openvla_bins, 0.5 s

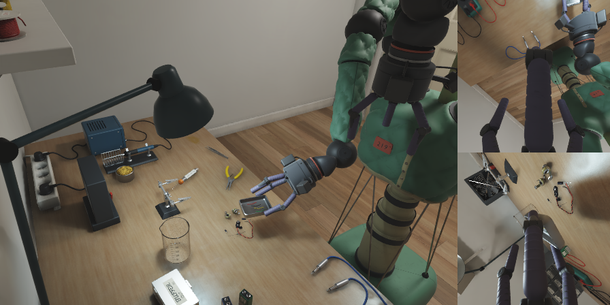R 84 124 855, -86 50 8, 43 65 63, 70. L 284 -25 593, -3 83 55, -51 -48 71, 102. Camera 686, 3 -83 -55

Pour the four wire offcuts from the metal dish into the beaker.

46 112 96 174 101 96 142 128 128 128 128 128 128 255
